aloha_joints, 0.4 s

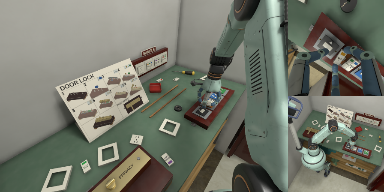R joints 53 35 98 11 49 14, 291 -395 74, -2 10 -99, 26 -96 -11, 50, tips 0 -30 145, 30 14 146, -32 15 146. Torso joints 288. Base. Camera 65 182 547, 65 -48 -60, -63 -77 -6
[0.933, 0.606, 1.713, 0.187, 0.856, 0.247, 0.35, 0.000, -0.030, 0.145, 0.030, 0.014, 0.146, -0.032, 0.015, 0.146, 0.288, 0.000, 0.000, 0.000]

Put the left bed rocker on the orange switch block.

[0.961, 0.636, 1.669, 0.204, 0.859, 0.361, 0.24, 0.000, -0.030, 0.146, 0.023, 0.013, 0.145, -0.025, 0.015, 0.144, 0.288, 0.000, 0.000, 0.000]
